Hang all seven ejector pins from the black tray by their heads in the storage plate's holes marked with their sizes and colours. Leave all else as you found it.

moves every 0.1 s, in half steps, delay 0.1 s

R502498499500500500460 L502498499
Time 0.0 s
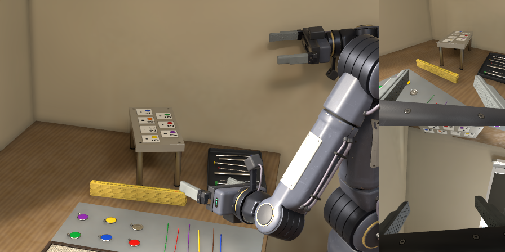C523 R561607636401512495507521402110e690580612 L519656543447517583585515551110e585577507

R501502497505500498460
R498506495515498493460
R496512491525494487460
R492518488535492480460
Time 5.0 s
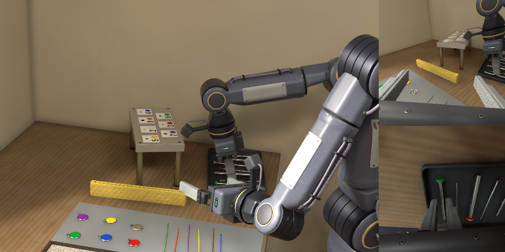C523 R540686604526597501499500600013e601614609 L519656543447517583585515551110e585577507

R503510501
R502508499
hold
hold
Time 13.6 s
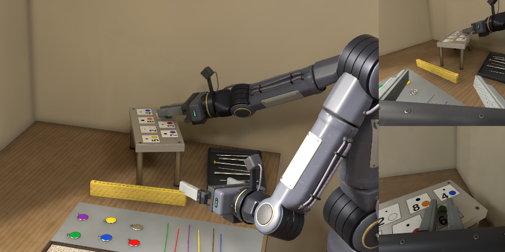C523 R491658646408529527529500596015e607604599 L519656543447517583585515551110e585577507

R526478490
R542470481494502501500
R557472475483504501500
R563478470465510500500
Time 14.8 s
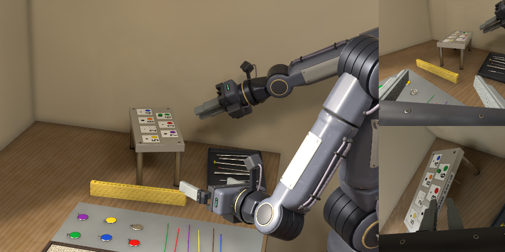C523 R517653632417552520555568549015e632585604 L519656543447517583585515551110e585577507

R534508478443532495500
R535510480445534494500
R535512480447536493500
R533514481448538492500e510494487
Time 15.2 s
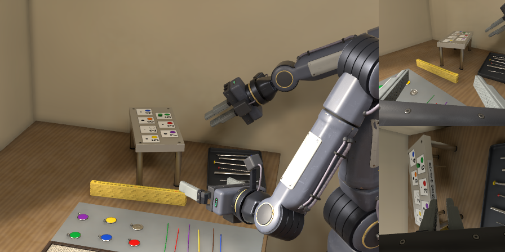C523 R523655628423562516563577508015e636583603 L519656543447517583585515551110e585577507

R532514479447540493500e510494487
R531514482450540492500
R532516479449542490500
R532518479451544489500
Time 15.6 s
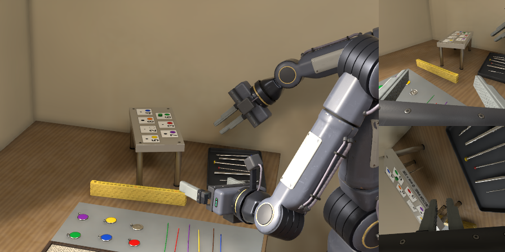C523 R530659623432573511562565456015e638582599 L519656543447517583585515551110e585577507

R532520479454544490500
R532522479456546489500
R533526481455548487500
R534528478457548487500
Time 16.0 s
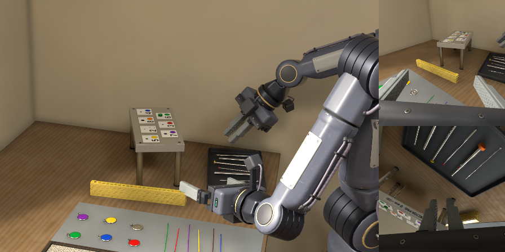C523 R537664619441581506545538419015e638581594 L519656543447517583585515551110e585577507

R534530478461548487500
R534538478465548485500
R534550478467544486500
R529554482478532490500
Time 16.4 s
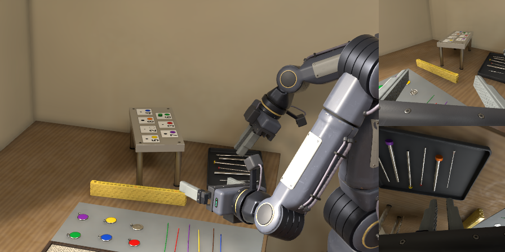C523 R544672614452587501515509401015e636582589 L519656543447517583585515551110e585577507

R525552487489516494500
R516542491495506498500
R507528497
R504516498
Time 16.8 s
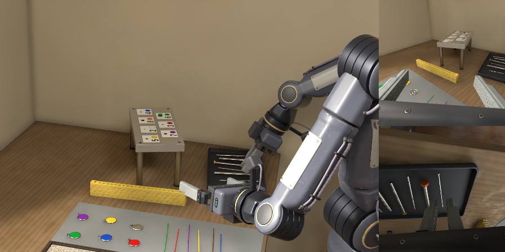C523 R547682612455589498503500400015e633584588 L519656543447517583585515551110e585577507

hold
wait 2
R503498503
R504496505
hold
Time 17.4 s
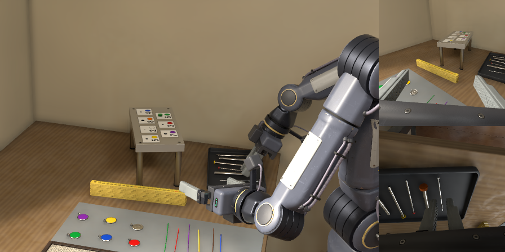C523 R547683612455589498503500400015e632584588 L519656543447517583585515551110e585577507

hold
hold
R498506501
R496512500
R496516500
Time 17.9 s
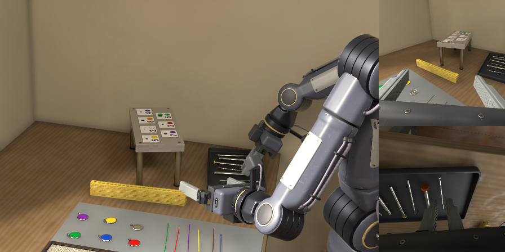C523 R547684612455589498503500400015e632584589 L519656543447517583585515551110e585577507

R498516501
R500514500
R500510500
R502508499
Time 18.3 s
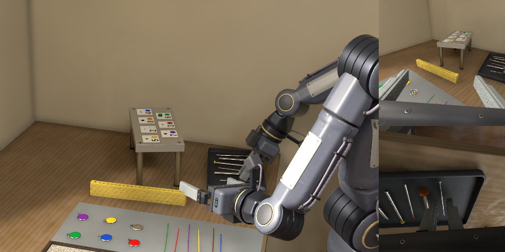C523 R546687612455589498503500400015e629586590 L519656543447517583585515551110e585577507

R502506499
R503504501
hold
R503502501500500500485
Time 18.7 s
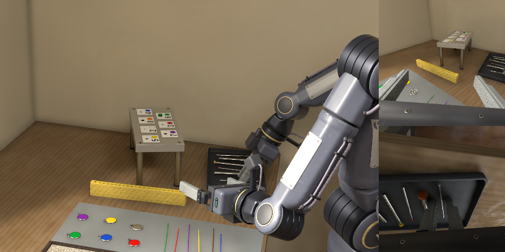C523 R546689612455589498503500400015e628586590 L519656543447517583585515551110e585577507

hold
hold
hold
hold
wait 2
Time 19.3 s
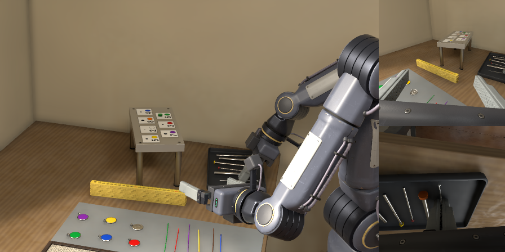C523 R546689612454589498503500400001e628586590 L519656543447517583585515551110e585577507

hold
R500486500
R498468501502500499500
R492446501504496500500
R485434505508490503500
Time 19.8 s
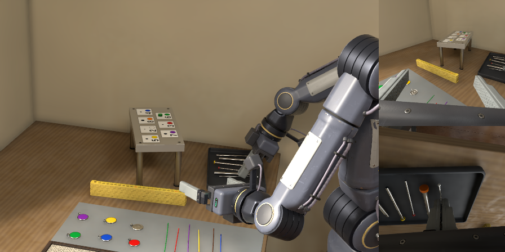C523 R546684612455589499504501400001e630585589 L519656543447517583585515551110e585577507

R473424508520478506500
R463420510534462507500
R462430508540456506500
R461440511544452506500
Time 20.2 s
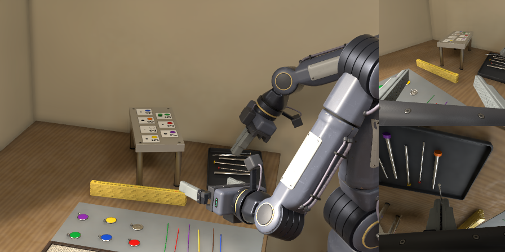C523 R539669614451587505523519405001e633584586 L519656543447517583585515551110e585577507

R463450510546454506500
R465456509547454503500
R466462507548456500500
R464462507548456500500
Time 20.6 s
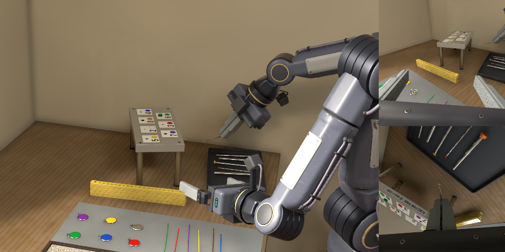C523 R532660615446583515549545425001e633584584 L519656543447517583585515551110e585577507

R464464507549456498500
R465468509551458497500
R465470509552460494500
R464470507551460492500
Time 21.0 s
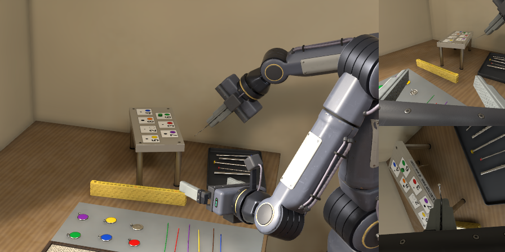C523 R522652617440575527569566472001e631585582 L519656543447517583584515551110e585577507

R464472507551462492500
R462472508553464492500
R463476506552466488500
R461478506553466485500
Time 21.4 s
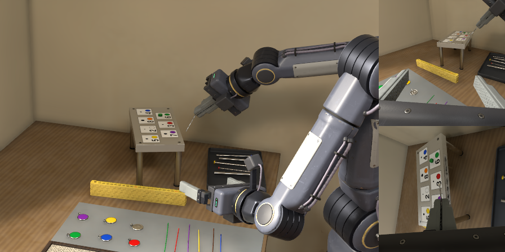C523 R515647619436568536575564513001e626588579 L519656543447517583584515551110e585577507

R458480508554468484500
R456480509554468484500
R453482508555470482500
R449486508555472482500
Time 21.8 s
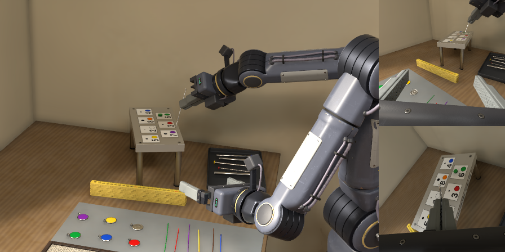C523 R505643620433559545574542553001e620593577 L519656543447517583584515551110e585577507

R438492504553474481500
R432498504549478482500
R438510504532486488500
R450516501515494495500
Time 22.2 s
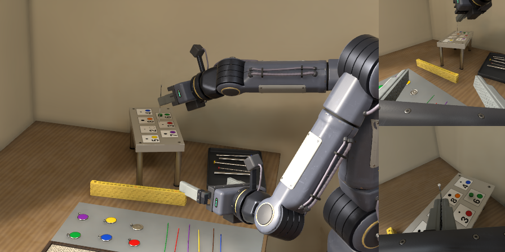C523 R490642621432549555564503577001e609603577 L519656543447517583584515551110e585577507

R462518499
R477516497
R490508498
hold
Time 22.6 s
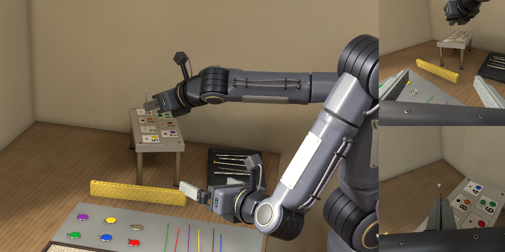C523 R483646621432547555563499578001e601612579 L519656543447517583585515551110e585577507

hold
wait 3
R504496500
hold
R502496499
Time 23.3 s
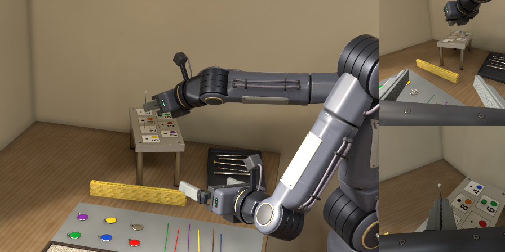C523 R483645621431547555563500578001e601613579 L519656543447517583585515551110e585577507

hold
hold
hold
R504502500
R504506500
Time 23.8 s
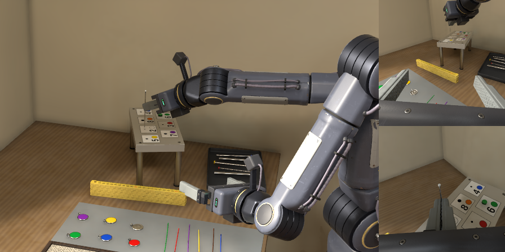C523 R483645621431547555563500578001e601613579 L519656543447517583585515551110e585577507

hold
R503502501
hold
R503500501
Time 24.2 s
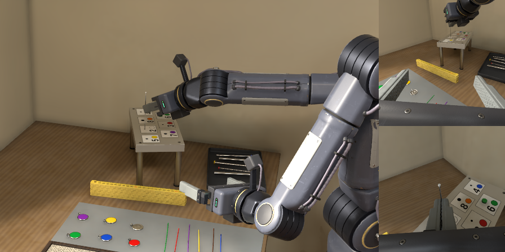C523 R483647621431547555563500578001e601613579 L519656543447517583585515551110e585577507

R502500499
hold
R504498498
hold
R504498500
hold
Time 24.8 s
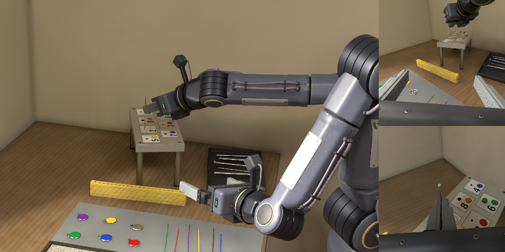C523 R483647621431547555563500578001e601613579 L519656543447517583585515551110e585577507

R503500501
R502502499
R502506499
R502508499
R504508500
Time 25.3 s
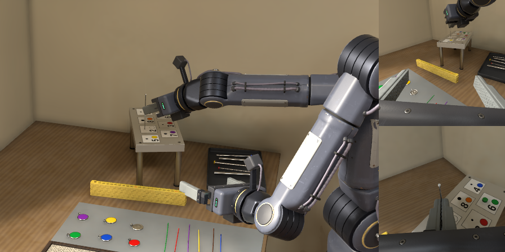C523 R483648621431547555563500578001e601613578 L519656543447517583585515551110e585577507

R504508500
R502508499
R502510499
R503508501
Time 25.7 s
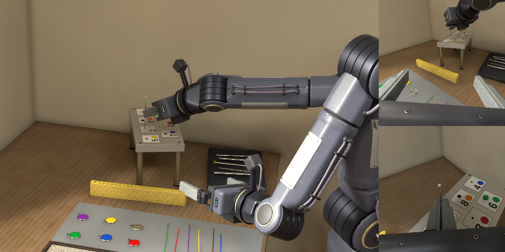C523 R483650621431547555563500578001e600614578 L519656543447517583585515551110e585577507

R504510500
R503510501
R503512501
R503508501
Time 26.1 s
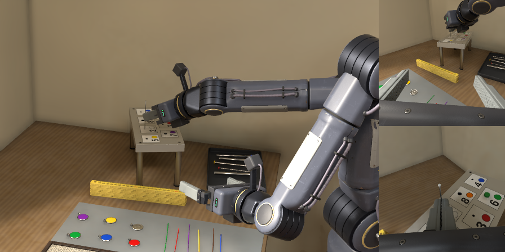C523 R483652621431547555563500578001e600614577 L519656543447517583585515551110e585577507

R502510499
R503508501
R503510501
R503508501
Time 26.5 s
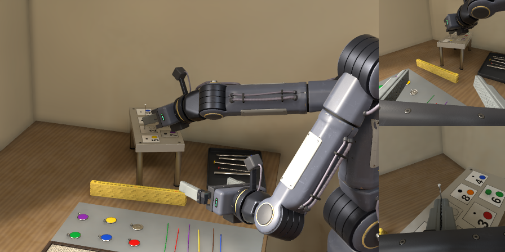C523 R483655621431547555563500578001e600615577 L519656543447517583585515551110e585577507

R503510501
R503510501
R503512501
hold
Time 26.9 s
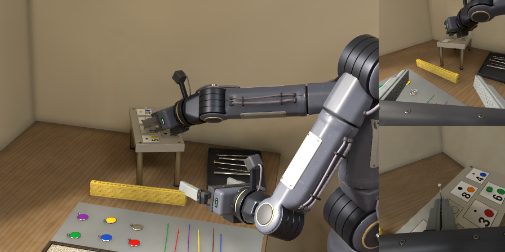C523 R483657621431547555563500578001e599616576 L519656543447517583585515551110e585577507

hold
hold
R503498501500500500512
hold
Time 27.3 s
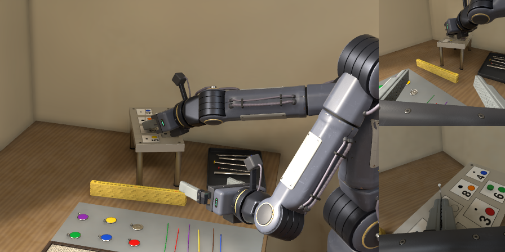C523 R483658621431547555563500578001e599616576 L519656543447517583585515551110e585577507

hold
hold
hold
hold
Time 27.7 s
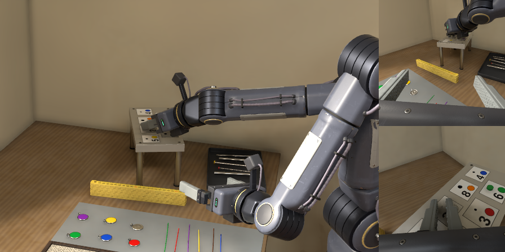C523 R483658621431547555563500578013e599616576 L519656543447517583585515551110e585577507

hold
hold
R503498497
hold
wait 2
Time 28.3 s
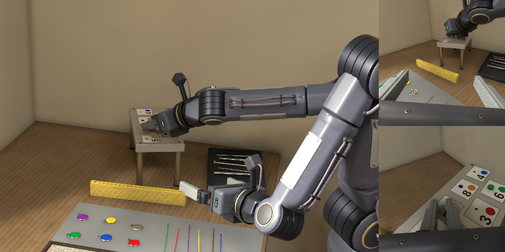C523 R483658621431547555563500578013e599616576 L519656543447517583585515551110e585577507

R512486497
R522474490
R539466485495502502500
R556466484485506507500
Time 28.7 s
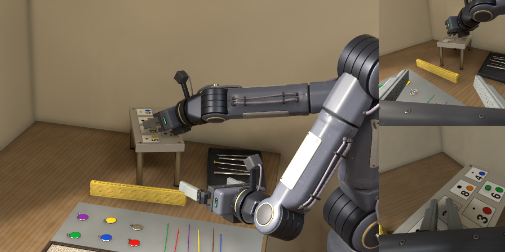C523 R484657621431547555563500578013e601614575 L519656543447517583585515551110e585577507

R565474488469516514500
R566484490453524521500
R559496495446528522500
R554500498444530521500
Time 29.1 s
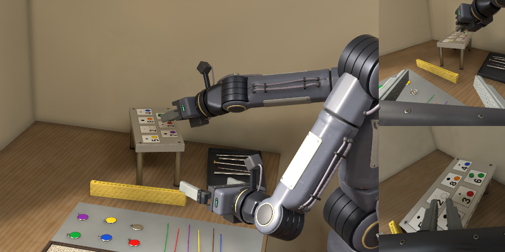C523 R495651618432551553568517572013e612602571 L519656543447517583585515551110e585577507

R548504498445530518500
R546506499446532517500
R546510499446534516500
R544510500446536516500
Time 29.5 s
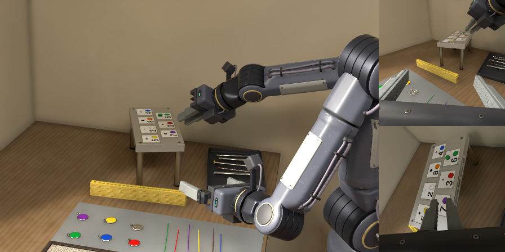C523 R507652617434562543576555536013e619594574 L519656543447517583585515551110e585577507

R542510501449536514500
R540512502448536512500
R539514500449538509500
R540516502449540509500
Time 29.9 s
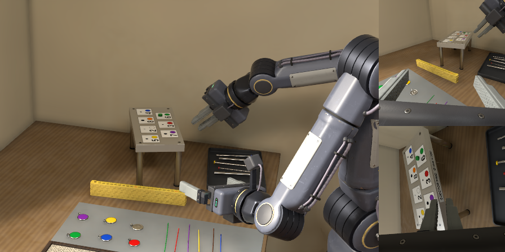C523 R516654617438571534573568491013e625590577 L519656543447517583585515551110e585577507

R539516500451542509500
R541518504450542507500
R540520502450544505500
R540522502452544502500
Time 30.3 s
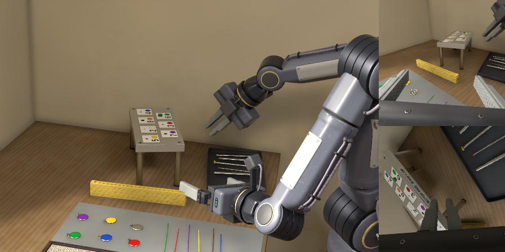C523 R524658617442578525558560445013e628587580 L519656543447517583585515551110e585577507

R540524502454544501500
R541526504454546501500
R541530504455546498500
R543534503455548498500
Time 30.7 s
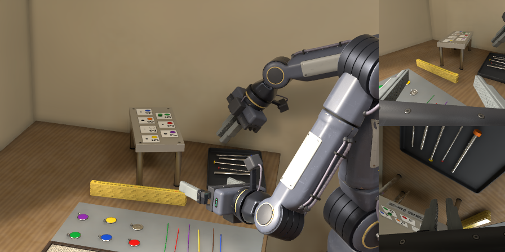C523 R532664618448584514533535413013e630585583 L519656543447517583585515551110e585577507

R544544505459546496500
R544552505464542494500
R537556503476528495500
R528554503488514497500
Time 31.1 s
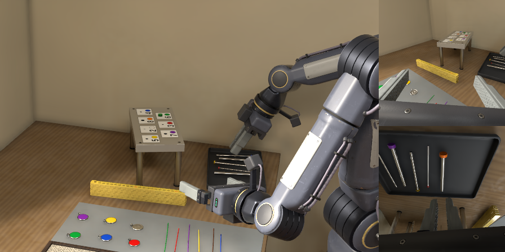C523 R541673619454589504501506400013e631585586 L519656543447517583585515551110e585577507

R517542503496504500500
R509530500
R504514500500500500500
hold
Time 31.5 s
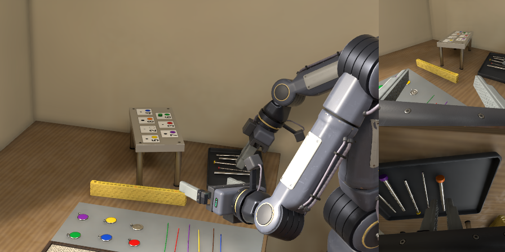C523 R544682619455589502495500400013e629586589 L519656543447517583585515551110e585577507

hold
R497508499501500502500
R493518499
R496520500
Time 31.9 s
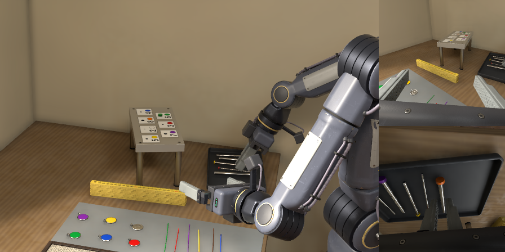C523 R544684619455589502495500400013e628586589 L519656543447517583585515551110e585577507

R498516501
R500512500
R502508499
hold
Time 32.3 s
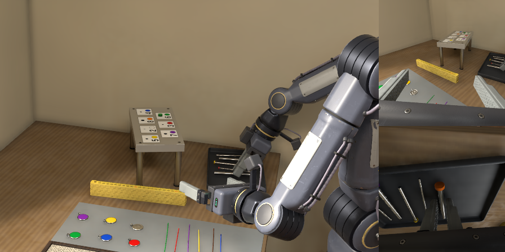C523 R543688619455589502495500400013e625588590 L519656543447517583585515551110e585577507

R503500501
hold
R503498501500500500487
hold
hold
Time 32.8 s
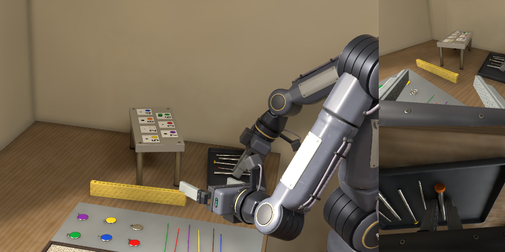C523 R543689619455589503495500400013e625588590 L519656543447517583585515551110e585577507

hold
hold
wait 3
R502484499
R498464501
